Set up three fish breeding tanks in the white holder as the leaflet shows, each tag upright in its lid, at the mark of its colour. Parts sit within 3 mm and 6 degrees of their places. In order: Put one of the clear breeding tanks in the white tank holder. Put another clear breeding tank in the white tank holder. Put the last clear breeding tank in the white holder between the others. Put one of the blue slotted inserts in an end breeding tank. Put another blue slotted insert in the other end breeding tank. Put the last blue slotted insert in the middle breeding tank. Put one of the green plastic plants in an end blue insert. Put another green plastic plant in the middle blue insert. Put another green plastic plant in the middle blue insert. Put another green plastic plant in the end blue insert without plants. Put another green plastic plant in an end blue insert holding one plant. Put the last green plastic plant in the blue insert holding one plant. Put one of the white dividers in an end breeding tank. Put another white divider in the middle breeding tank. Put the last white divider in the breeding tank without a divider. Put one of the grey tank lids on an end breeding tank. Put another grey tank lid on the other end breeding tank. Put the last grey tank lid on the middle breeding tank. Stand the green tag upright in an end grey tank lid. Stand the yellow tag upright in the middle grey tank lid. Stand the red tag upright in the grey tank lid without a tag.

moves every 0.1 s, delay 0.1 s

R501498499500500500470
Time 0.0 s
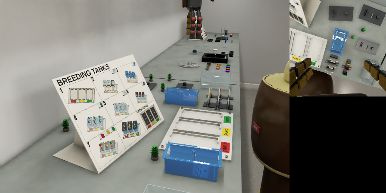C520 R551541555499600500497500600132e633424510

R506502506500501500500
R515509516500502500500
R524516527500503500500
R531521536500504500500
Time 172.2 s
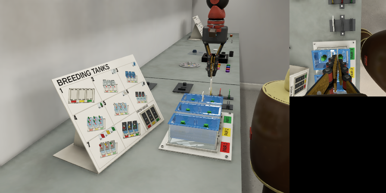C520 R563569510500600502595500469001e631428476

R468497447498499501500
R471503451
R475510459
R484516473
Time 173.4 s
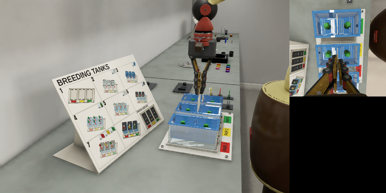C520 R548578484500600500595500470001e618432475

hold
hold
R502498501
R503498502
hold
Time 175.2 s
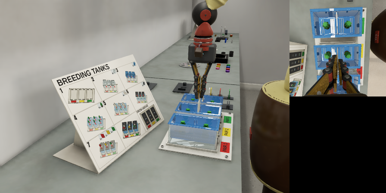C520 R549583484500600501595500470001e615433475

R502504501
R501504501
R501504501
R501504500
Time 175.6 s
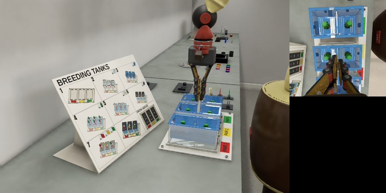C520 R549585484500600501595500470001e612434475

R502505500
R502504501
R501504501
R501504501
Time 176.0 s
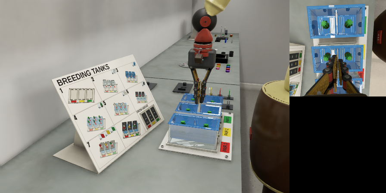C520 R549588484500600501595500470001e611435476

R501504501
R502504501
R502504501
R502504500
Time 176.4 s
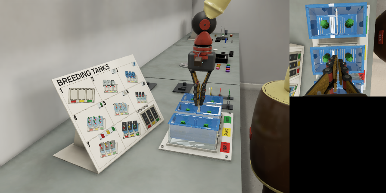C520 R549590485500600501595500470001e609436476

R501504500
R501503501
R501501501
R502499500
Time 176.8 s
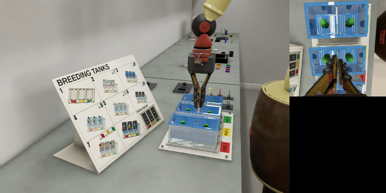C520 R549592484500600500595500470001e607437476

hold
hold
R501499501
hold
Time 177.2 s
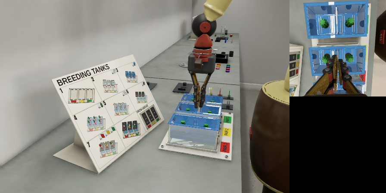C520 R549592484500600501595500470001e608437476

hold
R502499501500500500510
hold
hold
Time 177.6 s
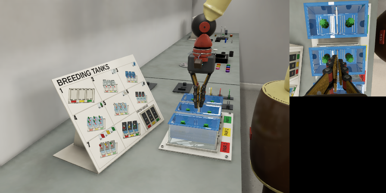C520 R549592484500600500595500470001e607437476

hold
hold
hold
hold
